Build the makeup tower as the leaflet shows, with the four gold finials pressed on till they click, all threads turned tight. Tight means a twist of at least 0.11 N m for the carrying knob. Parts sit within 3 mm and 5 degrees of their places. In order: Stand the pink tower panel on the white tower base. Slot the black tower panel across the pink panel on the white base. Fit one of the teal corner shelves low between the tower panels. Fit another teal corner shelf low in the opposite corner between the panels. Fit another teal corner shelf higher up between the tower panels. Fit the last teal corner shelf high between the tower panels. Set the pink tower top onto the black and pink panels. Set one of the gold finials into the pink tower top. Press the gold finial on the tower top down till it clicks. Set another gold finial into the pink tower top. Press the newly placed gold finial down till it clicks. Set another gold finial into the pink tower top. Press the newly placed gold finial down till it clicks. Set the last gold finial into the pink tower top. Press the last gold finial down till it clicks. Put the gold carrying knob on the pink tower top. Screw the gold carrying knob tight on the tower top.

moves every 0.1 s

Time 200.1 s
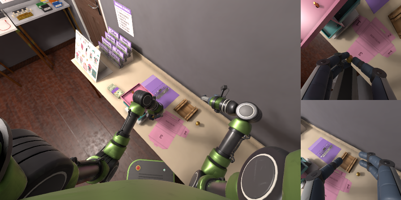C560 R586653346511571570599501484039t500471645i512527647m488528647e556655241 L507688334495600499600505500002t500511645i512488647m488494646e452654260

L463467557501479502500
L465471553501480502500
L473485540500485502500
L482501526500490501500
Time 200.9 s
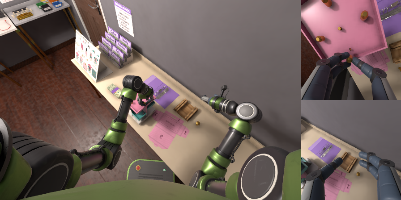C560 R586653346511571570599501484039t500471645i512527647m488528647e556655241 L494682353493600498597507524002t500510645i512488647m488494646e455652272

hold
hold
hold
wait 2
L497501504
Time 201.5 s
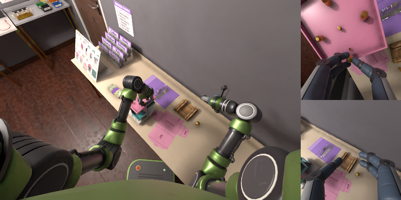C560 R586653346511571570599501484039t500471645i512527647m488528647e556655241 L495682353493600498597507524002t500510645i512488647m488494646e455652272

L496502509
L495504511501500500500
L496504510
L497504506
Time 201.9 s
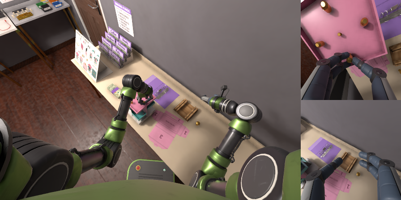C560 R586653346511571570599501484039t500471645i512527647m488528647e556655241 L493684357493600498597507524002t500510645i512488647m488494646e455652274

L498503503
L499503500
L499503499
Lt500491497i500513495
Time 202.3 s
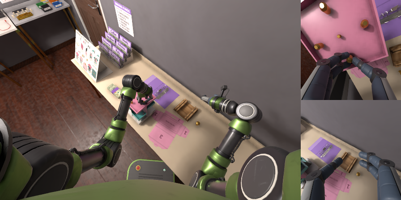C560 R586653346511571570599501484039t500471645i512527647m488528647e556655241 L493685357493600499597507524002t500510645i512488647m488494646e455652274

hold
hold
hold
hold
L500501499t500482491i500520491m500511495
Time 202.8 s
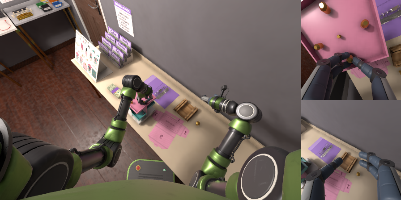C560 R586653346511571570599501484039t500471645i512527647m488528647e556655241 L493685357493600499597507524002t500511645i512489647m488494646e455652274

L500502499t500481490i500519491m500512494
L500503499t500494497i500506497m500504498
Lt500502501i500499500m500496502
Lt500505501i500499500m500491503
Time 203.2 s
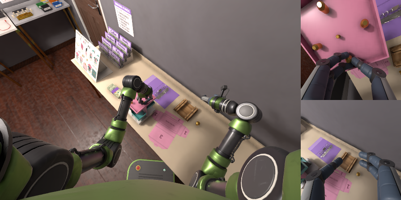C560 R586653346511571570599501484039t500471645i512527647m488528647e556655241 L493686357493600499597507524000t500509644i512487647m488499643e455652274

Lt500506501i500498500m500490503
Lt500506500i500497499m500490502
Lt500508501i500493499m500481503
Lt500506500i500493499m500478503
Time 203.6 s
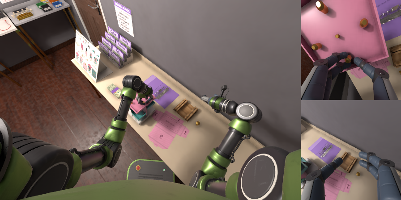C560 R586653346511571570599501484039t500471645i512527647m488528647e556655241 L493686357493600499597507524013t500517645i512483647m488491645e455652274

Lm500484502
Lt500504500i500499500m500496500
L499498499500500499500i500501500m500502500
L499492499500500497500
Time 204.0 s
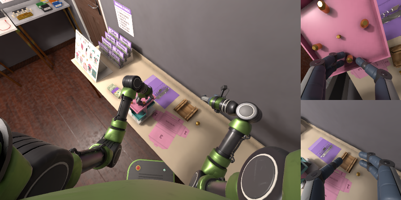C560 R586653346511571570599501484039t500471645i512527647m488528647e556655241 L493686357494600499597507524026t500521645i512479646m488477647e455652274

L498485499501500495500t500502501
L493483498501500494500t500500501
L487486496t500499500m500501500
L483492495501500497500
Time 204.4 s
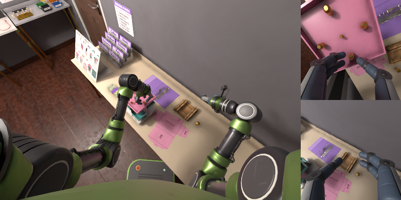C560 R586653346511571570599501484039t500471645i512527647m488528647e556655241 L491682357499600499597501524025t500522646i512479646m488479647e454652273

L482496495
L486499496
hold
hold
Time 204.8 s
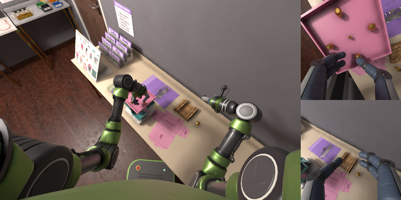C560 R586653346511571570599501484039t500471645i512527647m488528647e556655241 L487681356501600500597499524024t500521645i512479646m488480647e452653272

hold
hold
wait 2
L500501498
L500504498
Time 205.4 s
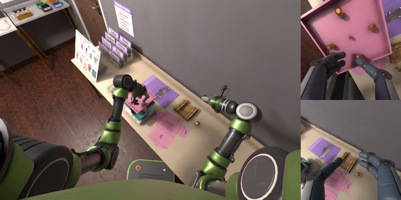C560 R586653346511571570599501484039t500471645i512527647m488528647e556655241 L487681356500600500597500525024t500521645i512479646m488480647e452653271

L500506498
L499508498
L498510498499500501500
L497512498499500501500
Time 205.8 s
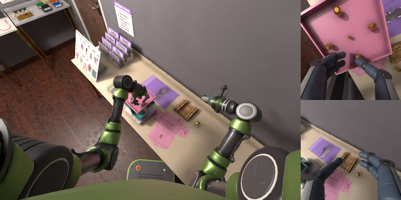C560 R586653347511571570599501484039t500471645i512527647m488528647e556655241 L487682356501600501597499525022t500519644i512479646m488480647e452653272

R499500500 L497515498t500503502
L496516499
L496517499t500505503
L495518499t500506504
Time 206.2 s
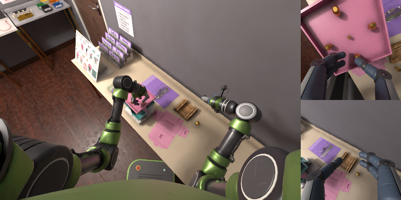C560 R586653347511571570599501484039t500471645i512527647m488528647e556655242 L487683357502600501597498524021t500518643i512479646m488480647e451653272

L495519498t500507504
hold
Lt500509505
hold
Lt500510505
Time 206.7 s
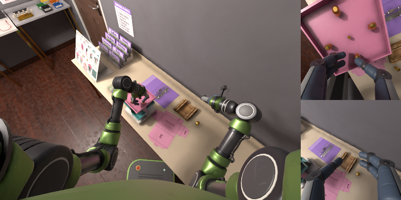C560 R586653347511571570599501484039t500471645i512527647m488528647e556655242 L487682357503600502597497524021t500518644i512479646m488480647e451653272

Lt500511505
R499502502499500500500t500498500i500502500m500502500 L496515499t500511506
R500515501495500500500 L497496499499500502500t500511506
R502531499489500501500t500496500i500504500m500504500 L495475498502501501500t500514505i500498500m500498500
R504550497483499502500 L481462498509503502500t500512503
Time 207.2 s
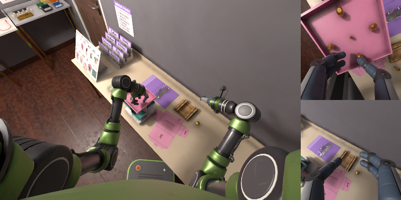C560 R586657346510574566599500484043t500469645i512529647m488529647e556655242 L486680356503600502597497524030t500527649i512479646m488480647e452653271

R506562494479499503500t500496500i500504500m500504500 L463454498517505504500t500502499m500498500
R507571490476499504500 L444458496524507506500t500497497i500497500m500496500
R507575488474499504500t500497500i500503500m500503500 L433463496529508507500t500494497m500497500
R507577490473499503500 L428468497531509507500t500498498i500496500m500496500
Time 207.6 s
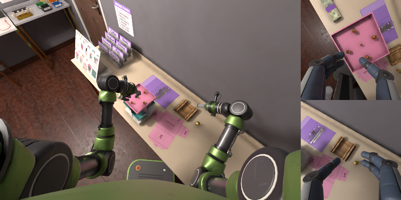C560 R589680343506589546599500485050t500466645i512533647m488533647e558655245 L471666356499597525599496516034t500528647i512476646m488476647e449654263

R507578491473499503500t500498500i500502500m500502500 L428471499531509506500t500501499i500496500m500496500
R507578493474499503500 L430473500530508505500
R507575493475499503500i500502500 L435475500529507505500i500498500
R506567493478499503500i500501500m500501500 L446478499524506504500
